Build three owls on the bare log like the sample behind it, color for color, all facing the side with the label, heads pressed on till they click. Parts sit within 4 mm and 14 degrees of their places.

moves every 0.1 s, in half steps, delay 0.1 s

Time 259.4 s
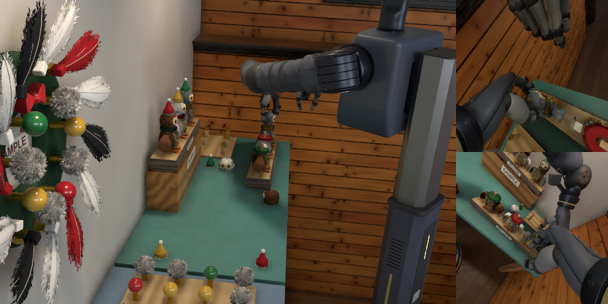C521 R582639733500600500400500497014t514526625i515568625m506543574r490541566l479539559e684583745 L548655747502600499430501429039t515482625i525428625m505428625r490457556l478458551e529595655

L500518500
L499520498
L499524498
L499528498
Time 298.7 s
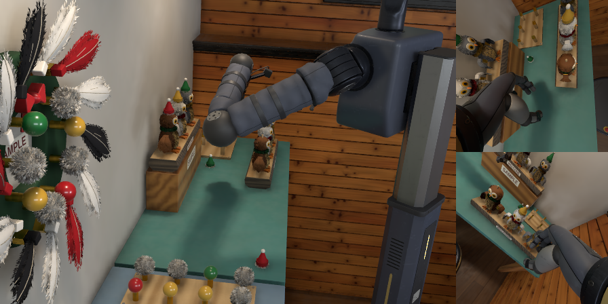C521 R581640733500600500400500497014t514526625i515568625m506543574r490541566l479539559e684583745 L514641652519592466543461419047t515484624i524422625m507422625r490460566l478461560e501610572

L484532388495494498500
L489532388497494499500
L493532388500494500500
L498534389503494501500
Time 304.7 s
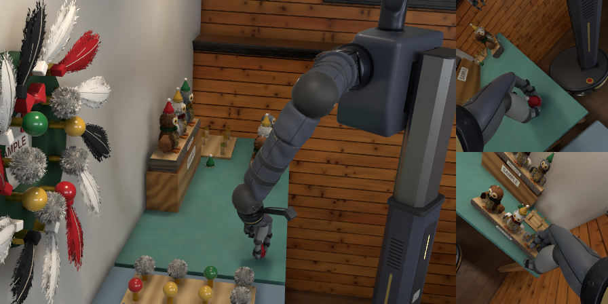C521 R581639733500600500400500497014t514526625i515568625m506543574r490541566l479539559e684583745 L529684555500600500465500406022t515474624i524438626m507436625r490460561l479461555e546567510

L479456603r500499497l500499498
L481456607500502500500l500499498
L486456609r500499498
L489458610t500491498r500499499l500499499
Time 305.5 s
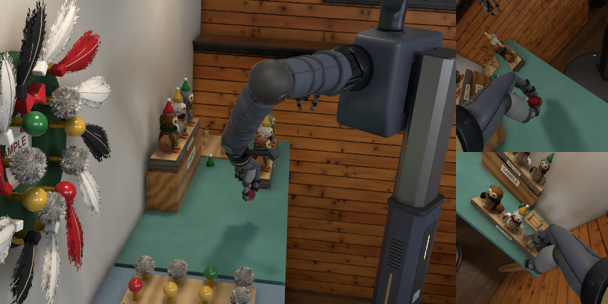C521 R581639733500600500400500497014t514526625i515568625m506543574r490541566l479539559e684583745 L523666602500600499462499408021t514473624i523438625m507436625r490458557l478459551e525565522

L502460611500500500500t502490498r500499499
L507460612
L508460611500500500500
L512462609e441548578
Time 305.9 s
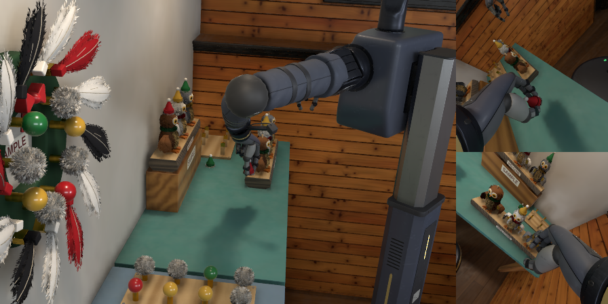C521 R581639733500600500400500497014t514526625i515568625m506543574r490541566l479539559e684583745 L524657627500600499461499408021t515473624i523438625m506437625r490457556l478458551e513576531

L515464611500502500500e440542591
L517464612e444538601
L521468606e453536603
L519474583e474546580
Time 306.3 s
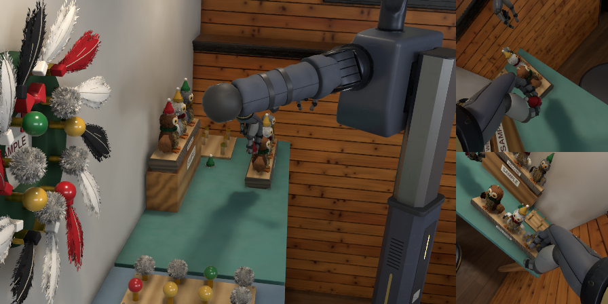C521 R581640733500600500400500497014t514526625i515568625m506543574r490541566l479539559e684583745 L528649651500600499460499408021t515473624i523438625m506437625r490457556l478458551e500586551

L517482558501502502500e499576556
L514488546e515598543
L513488542e521594547
L516488554t500490498e526592565
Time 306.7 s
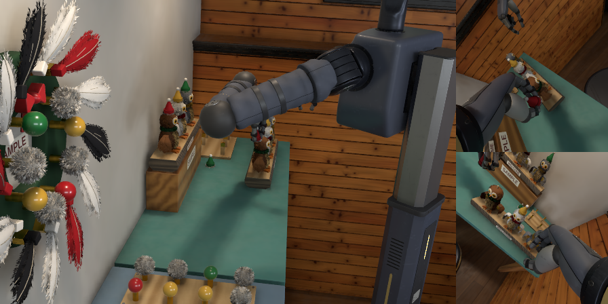C521 R581639733500600500400500497014t514526625i515568625m506543574r490541566l479539559e684583745 L531645664500600499460499409021t515473624i523438625m506437625r490457556l478458551e499601566

L525484578e536600600
L530488585e543588610
L527500567e531552580
L518508538501502502500e515522543
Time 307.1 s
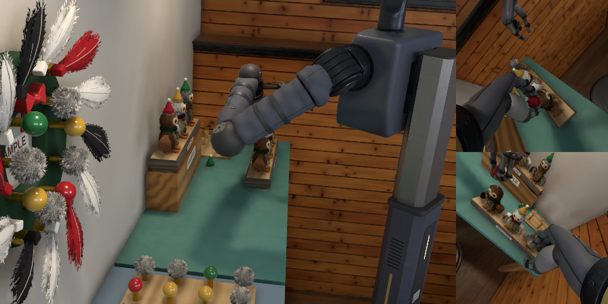C521 R581640733500600500400500497014t514526625i515568625m506543574r490541566l479539559e684583745 L537643680500600498460499408021t514473624i523438625m506436625r490457556l478458551e506621585

L506506515
L501500502
hold
hold
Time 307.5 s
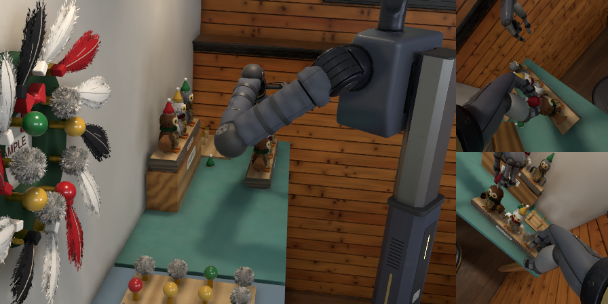C521 R581639733500600500400500497014t514526625i515568625m506543574r490541566l479539559e684583745 L538644683499600499459499409021t514473624i523438625m506436625r490457556l478458551e508624591

L500502500
L500506500
L500510500
L500512500
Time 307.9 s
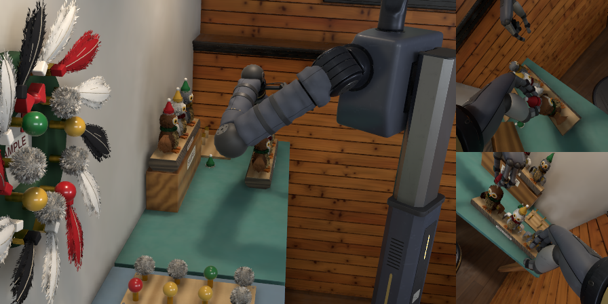C521 R581639733500600500400500497014t514526625i515568625m506543574r490541566l479539559e684583745 L538645683499600499459499409021t514473624i523438625m506436625r490457556l478458551e508624591

L500510500
L500510500
L502510499
L501510497503500501500
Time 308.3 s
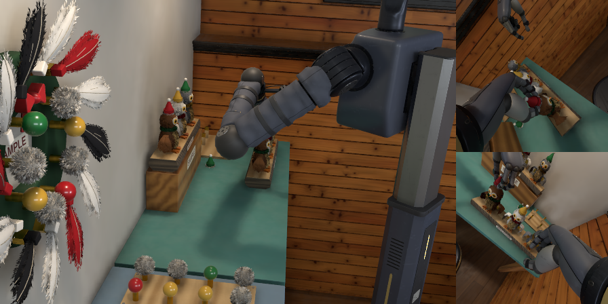C521 R581639733500600500400500497014t514526625i515568625m506543574r490541566l479539559e684583745 L538647683499600499459498409021t514473624i523438625m506436625r490457556l478458551e509625590

L499508498
L500508500500500500500
L500510500
L500510500
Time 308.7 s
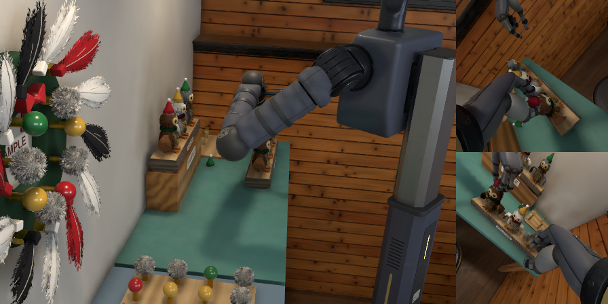C521 R581639733500600500400500497014t514526625i515568625m506543574r490541566l479539559e684583745 L538649683499600499459499409020t514473624i523438625m506436625r490457556l478458551e510626589

L500508500
hold
hold
L500500500t501494499i500504499m500502499
L500498500t500499500i500501500m500501500
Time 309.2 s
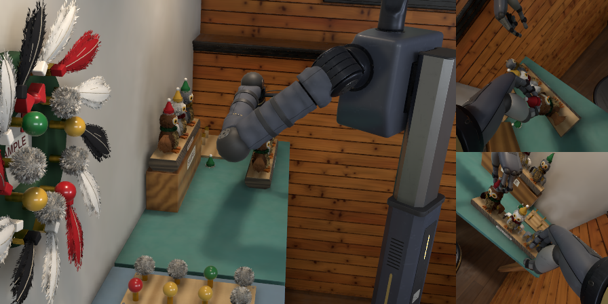C521 R581639733500600500400500497014t514526625i515568625m506543574r490541566l479539559e684583745 L538650683499600499459499409021t514473624i524438625m506436625r490457556l478458551e510626589

Lt500501500i500499500m500499500
Lt500502500i500497500m500497500
Lt500503500i500496500m500496500
Lt500506500i500492500m500493500r500501502l500501501
Lt501504500i500493500m500494500l501503503
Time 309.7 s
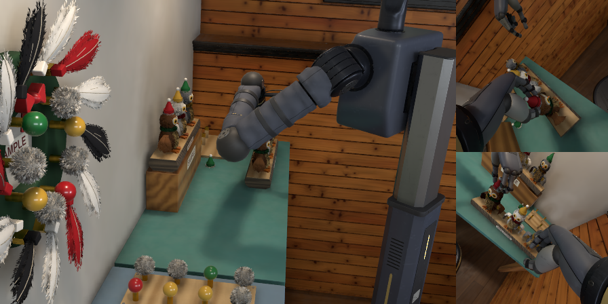C521 R581639733500600500400500497014t514526625i515568625m506543574r490541566l479539559e684583745 L538650683499600499459499409030t514477624i524433625m506431625r490458556l478458551e510626589

L500494500t501502500i500495500r500501505l500501504
L500482500i500497500r500501504l500501503
L500464500r500503504l501500505
L500444500r500501505e496494521
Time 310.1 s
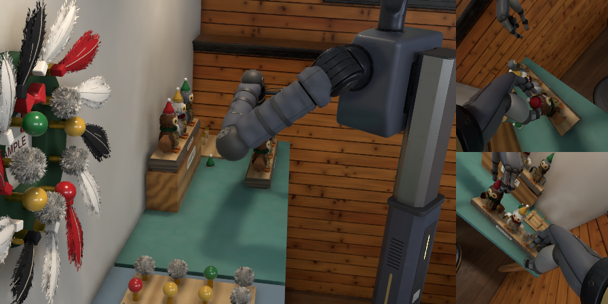C521 R581639733500600500400500497014t514526625i515568625m506543574r490541566l479539559e684583745 L538647683499600499459499409037t514480624i524428625m506428625r490459561l478460555e509625590

L500440500l501500504e508506529
L500456500r500499503l500500502e511512526
L500476500e507508517
L499490498e503504507
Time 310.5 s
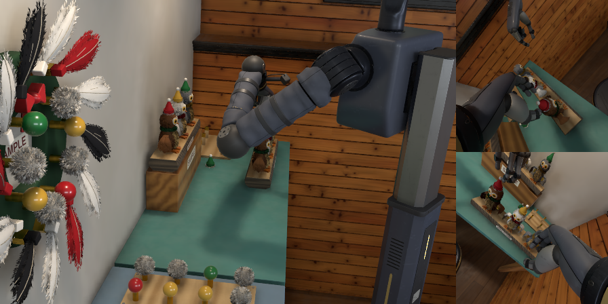C521 R581640733500600500400500497014t514526625i515568625m506543574r490541566l479539559e684583745 L538637683499600500459499409037t515480624i524427625m506428625r490460565l479461559e510626595

hold
hold
hold
L503500501
L505500502502502499500
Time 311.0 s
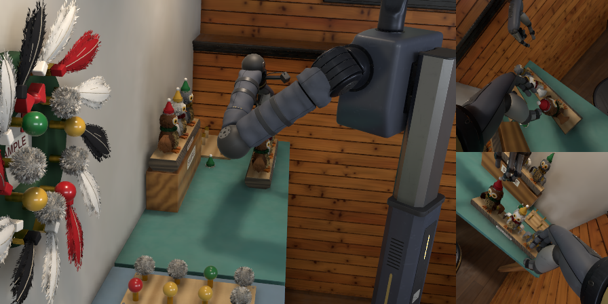C521 R581639733500600500400500497014t514526625i515568625m506543574r490541566l479539559e684584745 L538636683499600499459499409037t515480624i524427625m506428625r490460566l479461559e510626596

L512498502503506497500
L520496502506512493500e498496496
L530494505509516490500e496494495
L536492505510520487500e496496495
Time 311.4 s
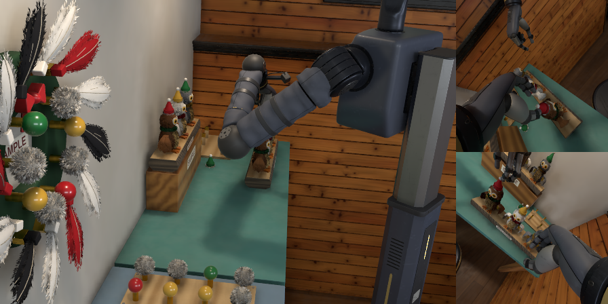C521 R581639733500600500400500497014t514526625i515568625m506543574r490541566l479539559e684583745 L541635684502600502455502411037t515480624i524427625m506428625r490460566l479461559e511626596

L545488505514524486500e496498495
L552484505518526482500e497498493
L556478505521526476500e496498491
L560472504524526473500e496496491
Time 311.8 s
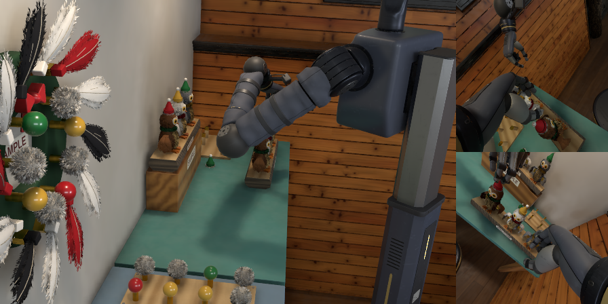C521 R581640733500600500400500497014t514526625i515568625m506543574r490541566l479539559e684583745 L552632686516598513440520423037t515480624i524427625m506428625r490460566l479461559e510625594

L562464503527526470500e496496491
L562458503527522465500e496496491
L556452505528516463500e495494489
L549446508529512460500e494494490
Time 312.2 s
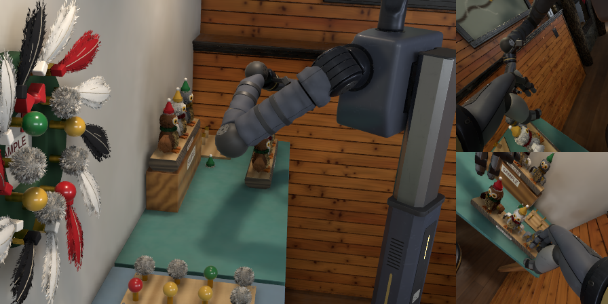C521 R581639733500600500400500497014t514526625i515568625m506543574r490541566l479539559e684583745 L565625687538589524435544439037t515480624i524427625m506428625r490460566l479461559e509624593

L537440511530504457500e495496489
L524440516527496455500e497496486
L509442522522488454500e495494487
L492450529517478456500e497496486
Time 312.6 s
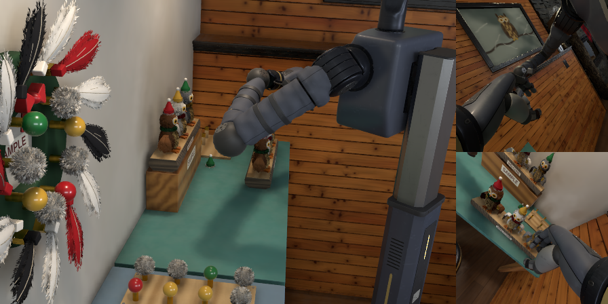C521 R581639733500600500400500497014t514526625i515568625m506543574r490541566l479539559e684583745 L575609691566563542455577455037t515480624i524427625m506428625r490460566l479461559e507622590

L478464535509470459500e497496486
L465480540502464462500e497496486
L460500544492458464500e500498489
L460510544482456466500e502502495
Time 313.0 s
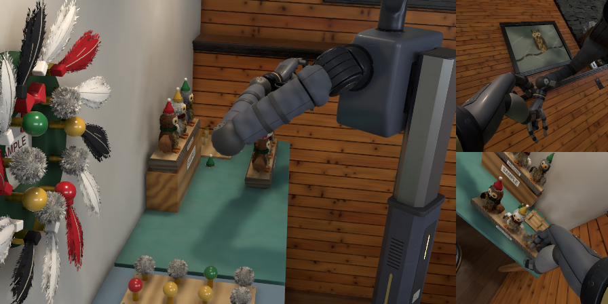C521 R581640733500600500400500497014t514526625i515568625m506543574r490541566l479539559e684583745 L570602698569542559486588454037t515480624i524427625m506428625r490460566l479461559e506621588

L452504546483452474500e503504503
L433494549486448486500e500502511
L420496543482448499500e499498513
L420510532476452503500e497496514
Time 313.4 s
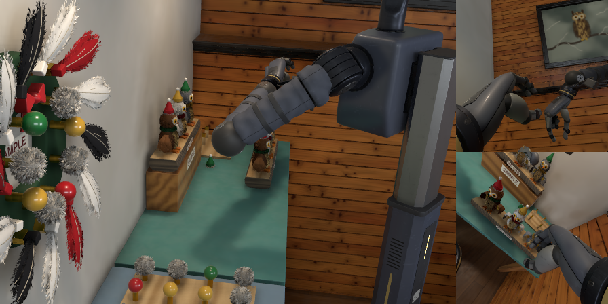C521 R581640733500600500400500497014t514526625i515568625m506543574r490541566l479539559e684583745 L556603711549539578523580445037t515480624i524427625m506428625r490460566l479461559e506621589

L428524520470456506500e497496514
L438534508464462508500e499498513
L449542497458470508500e499496513
L460548486454476510500e499496513
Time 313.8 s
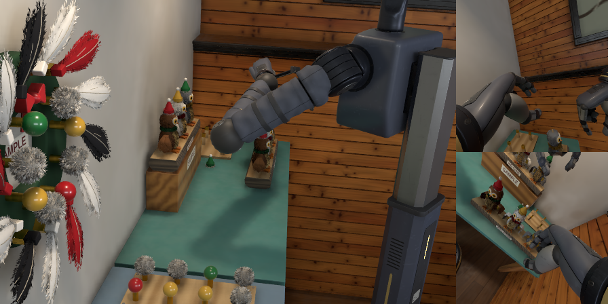C521 R581639733500600500400500497014t514526625i515568625m506543574r490541566l479539559e684584745 L541608714525557578537569438037t515480624i524427625m506428625r490460566l479461559e506621591

L469550476455482512500e498496512
L478550468453488511500e496496512
L487548462453494511500e496494512
L493544457454500510500e497494510
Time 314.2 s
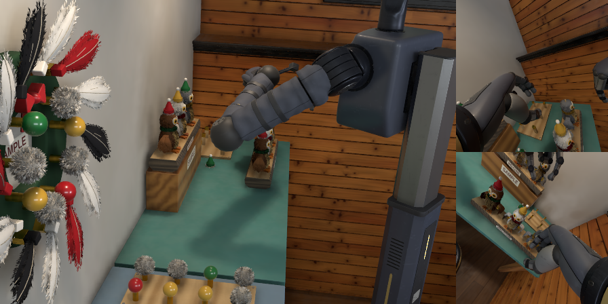C521 R581640733500600500400500497014t514526625i515568625m506543574r490541566l479539559e684583745 L534620709510582556542548423037t515480624i524427625m506428625r490460566l479461559e505620593

L496538454458502508500e497496510
L501532454461504510500e497496510
L502526456464508508500e497496510
L502522458468508506500e499496507
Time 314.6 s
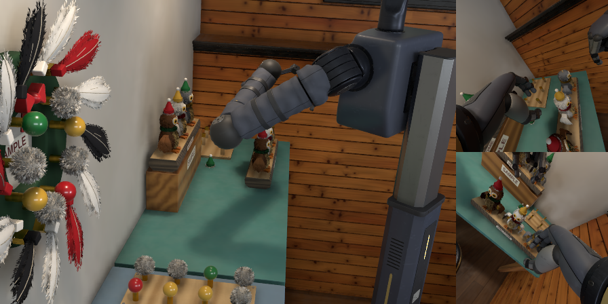C521 R581639733500600500400500497014t514526625i515568625m506543574r490541566l479539559e684583745 L533629698504596528538524411037t515480624i524427625m506428625r490460566l479461559e505619595

L504518462472508505500e499498507
L504512468478508505500e499496507
L505508474482508503500e498498505
L503506481486506502500e500498504
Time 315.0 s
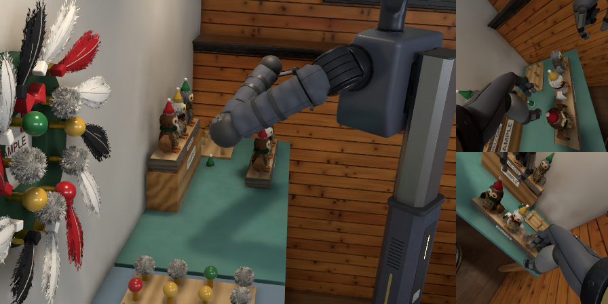C521 R581640733500600500400500497014t514526625i515568625m506543574r490541566l479539559e684584745 L533634689501600507532506405037t515480624i524427625m506428625r490460566l479461559e505618596

L500504489492502501500
hold
L499500498
hold
